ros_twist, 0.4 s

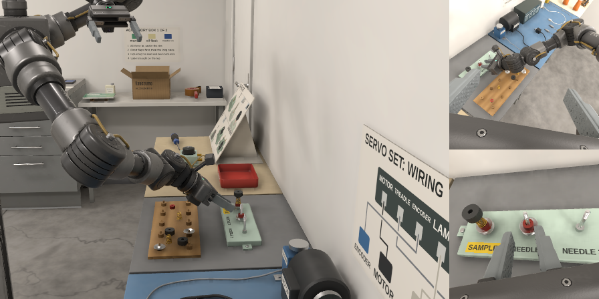R 556 -374 866, 80 -4 -60, -4 -100 0, 27. L 321 -107 1310, 16 -80 -58, -98 -20 0, 110. Camera 112 -1526 1389, 34 90 -28, 94 -35 1

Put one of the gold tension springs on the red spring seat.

right_twist: {linear: {x: -0.200, y: 0.130, z: 0.002}, angular: {x: 0.00, y: 0.02, z: 0.21}}
right_gripper: {position: 0.026}
left_twist: {linear: {x: 0.000, y: 0.000, z: 0.000}, angular: {x: 0.00, y: 0.00, z: 0.00}}
left_gripper: {position: 0.110}
